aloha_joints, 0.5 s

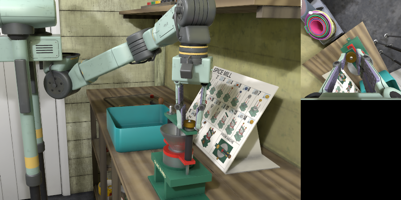R joints 32 115 88 57 -111 -104 -149, 502 -550 223, 0 0 -100, -83 56 0, 27. Torso joints 598. Base. Camera 218 -1175 448, 28 93 -25, 96 -28 1
[0.558, 2.005, 1.544, 1.003, -1.931, -1.818, -2.595, 0.22, 0.598, 0.000, 0.000, 0.000]

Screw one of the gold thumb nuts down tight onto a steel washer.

[0.560, 1.959, 1.463, 1.001, -1.853, -1.862, -1.514, 0.14, 0.597, 0.000, 0.000, 0.000]
